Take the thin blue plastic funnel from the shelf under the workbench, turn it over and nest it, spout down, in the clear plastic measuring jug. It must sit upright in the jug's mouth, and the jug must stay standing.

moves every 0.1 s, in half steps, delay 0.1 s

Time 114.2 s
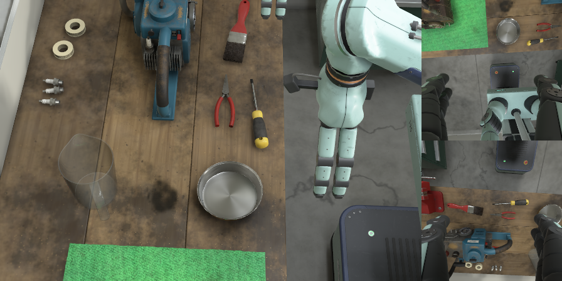C558 R526748507500600500495500400152t500408677i515590678m485590678e609711516 L540724390500600500505500600152t500592677i515409678m485409678e615701378

hold
R500502500 L500502500
R500512500e500512500 L500512500e500512500
R500524500e500524500 L500524500e500524500
R500536500e500538500 L500534500e500538500
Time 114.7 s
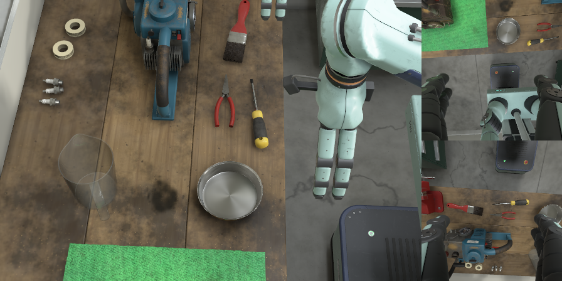C558 R526751507500600500495500400152t500408677i515590678m485590678e609713516 L540727390500600500505500600152t500592677i515409678m485409678e615704378

R500544500e500542500 L500544500e502542498
R500552500e503544503 L500554500e507542495
R500550500e503542503 L500552500e508540493
R500546500e502542502 L500546500e503540497
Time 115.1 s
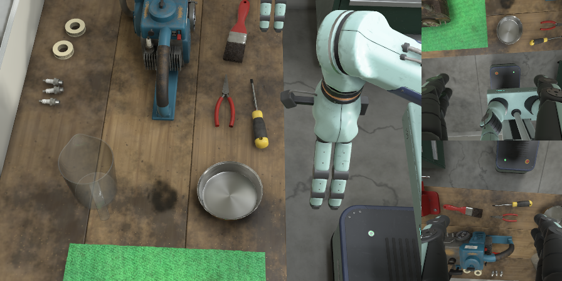C558 R526761507500600500495500400152t500408677i515590678m485590678e609722517 L540737390500600500505500600152t500592677i515409678m485409678e616712377

R500542500e502542500 L502542500e502542498
R500544500e502542500 L500542500e502542500
R502540500e500542500 L500540500e500542500
R502542500e500542500 L500542500e500542500
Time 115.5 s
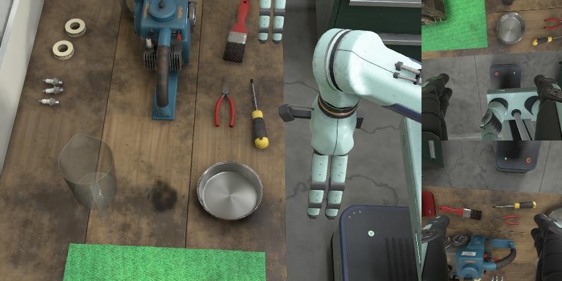C558 R526770507500600500495500400152t500408677i515590678m485590678e609730517 L540746390500600500505500600152t500592677i515409678m485409678e616721377

R500540500e500542500 L500542500e500544500
R500542498e500542500 L500542498e500542500
R500540498e498542498 L500540498e500542502
R500540500e498544500 L500540500e500544502
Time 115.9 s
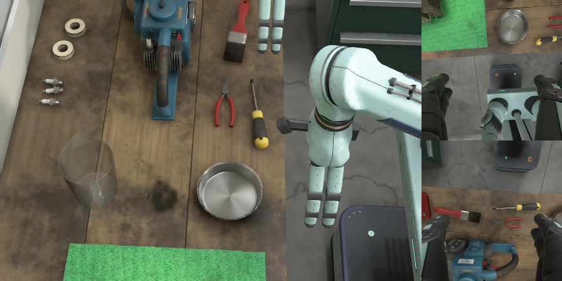C558 R526779506500600500495500400152t500408677i515590678m485590678e609739517 L540755389500600500505500600152t500592677i515409678m485409678e616729377

R500542500e500544500 L500544502e500544500
R500544500e500544500 L500544502e500544500
R500542500e500544500 L500542500e500544500
R500540500e500544500 L500540498e500544500
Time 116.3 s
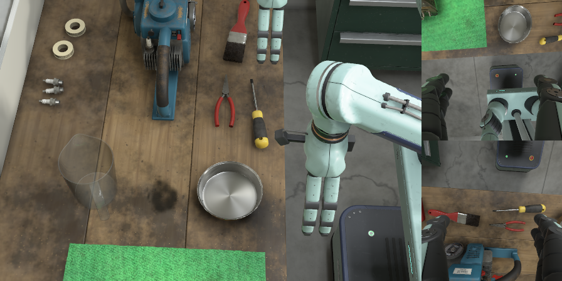C558 R526788506500600500495500400152t500408677i515590678m485590678e609748517 L540763390500600500505500600152t500592677i515409678m485409678e616739377

R500544500e500542500 L500542500e500542500
R500540500e500542498 L500540500e500542502
R500532500e497542495 L502532500e495544505
R500520500e495534495 L502520500e492536507
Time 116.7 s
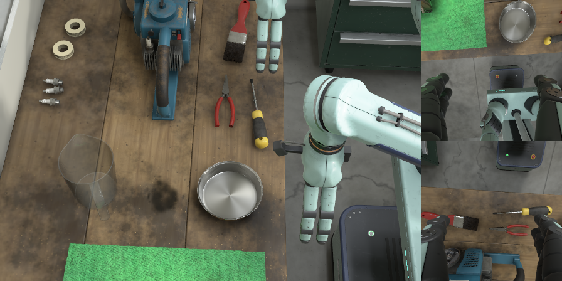C558 R526796507500600500495500400152t500408677i515590678m485590678e609757516 L540771390500600500505500600152t500592677i515409678m485409678e616747377

hold
hold
hold
hold
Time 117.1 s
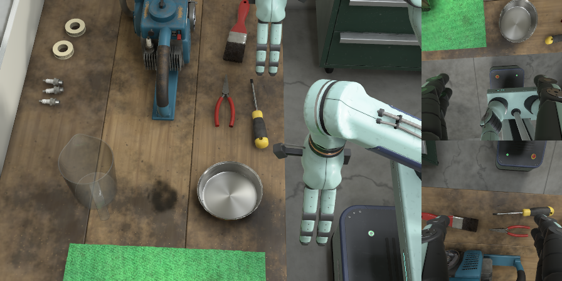C558 R526797506500600500495500400152t500408677i515590678m485590678e609759516 L540772390500600500505500600152t500592677i515409678m485409678e615750378

hold
R502502498
R510508492498498500500t500504500i500497500m500497500
R520518484496498499500t500507500i500493500m500493500
R530530474494496501500t500510500i500490500m500490500
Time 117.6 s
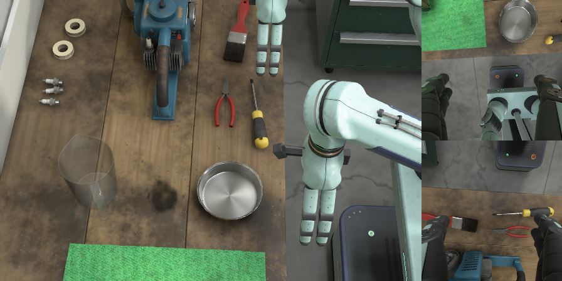C558 R527798505500600499496499400152t500410677i515588678m485588678e611758517 L540772390500600500505500600152t500592677i515409678m485409678e615750378

R541538464492494500500t500510500i500489500m500489500
R548544457490492500500t500509500i500490500m500490500
R553548456490492500500t500507500i500490500m500490500
R555552453490492500500t500506499i500490499m500490499
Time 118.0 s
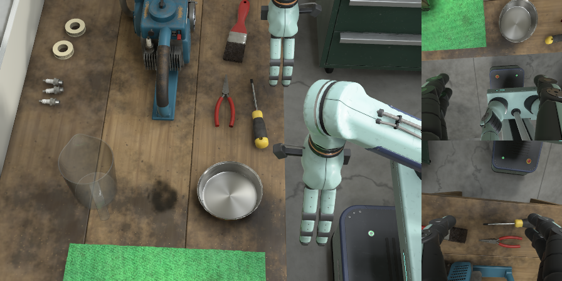C558 R536806498501600494500494400130t500423677i515575679m485575679e623754520 L540772390500600500505500600152t500592677i515409678m485409678e615750378

R558554451488492499500t500506499i500490499m500490499
R559558447486490499500t500507500i500489500m500489500
R561562446486490499500t500508500i500489500m500489500
R563566444485490501500t500508500i500489500m500489500
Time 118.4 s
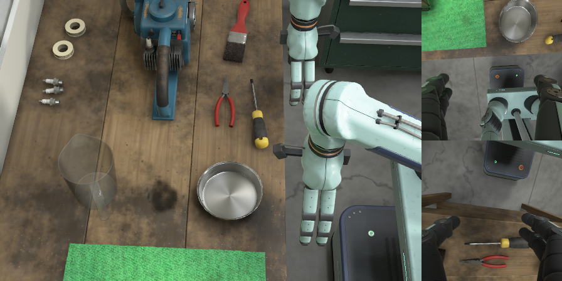C558 R548818487502599486507485401110t500430677i515562678m485562678e634751521 L540772390500600500505500600152t500592677i515409678m485409678e615750378

R564568442485490501500t500508500i500488500m500488500
R561576444485490501500t500508500i500488500m500488500
R557584445485490503500t500509500i500488500m500488500
R548592449485490505500t500509500i500488500m500488500
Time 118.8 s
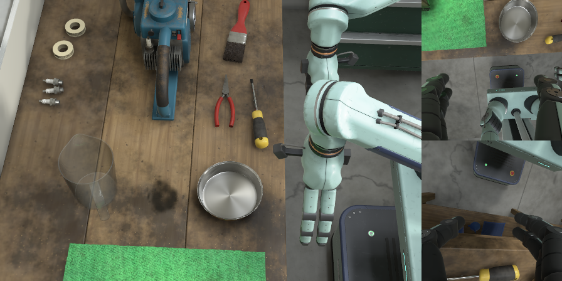C558 R561833475502597476514476404086t500440677i515549678m485549678e643750521 L540773390500600500505500600152t500592677i515409678m485409678e615750378

R537600455484492507500t500509500i500488500m500488500 L500500500
R517604467486494509500t500509500i500488500m500488500
R501606478488496510500t500510500i500489500m500489500
R487606487487498512500t500511500i500495500m500495500
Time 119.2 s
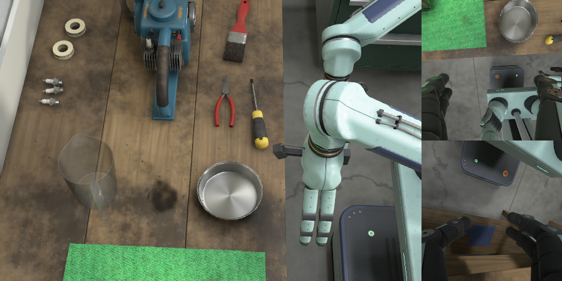C558 R567854466499594467520468408061t500451677i515535678m485535678e640750522 L540773390500600500505500600152t500592677i515409678m485409678e615750378

R479608493489500514500t500512500i500495500m500495500
R472606498491502514500t500512500
R467606501491502514500t500501500i500499500m500499500
R460606504490504516500t500506499i500494499m500494499
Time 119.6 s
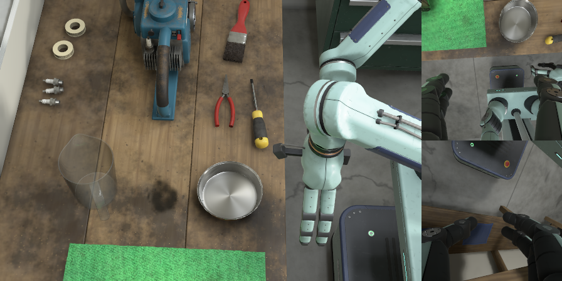C558 R563876464491591460523462410042t500465677i515529678m485529678e625755525 L540772390500600500505500600152t500592677i515409678m485409678e615750378

R458606505492504519500t500502500i500499500m500499500
R453602508493506521500t500505500i500501500m500501500
R451602510495506521500t500502500i500501500m500501500
R444598512497510522500t500507498i500495499m500495499
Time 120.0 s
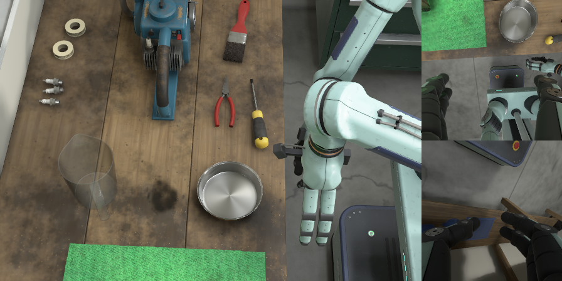C558 R554897465479587455525460412037t500468677i515528678m485528678e606768533 L540773390500600500505500600152t500592677i515409678m485409678e615750378

R439594515499512524500t500502500i500501500m500501500
R435592518500514527500
R430590520502514527500
R426588519504516528500
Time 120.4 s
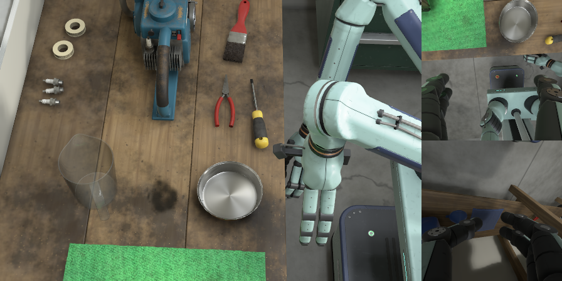C558 R541916468462582456524463410035t500470676i515528678m485528678e590787540 L540772390500600500505500600152t500592677i515409678m485409678e615750378

R425586523504518529500
R425586523504518529500e438624521
R425586523504516529500
R424584518505516532500
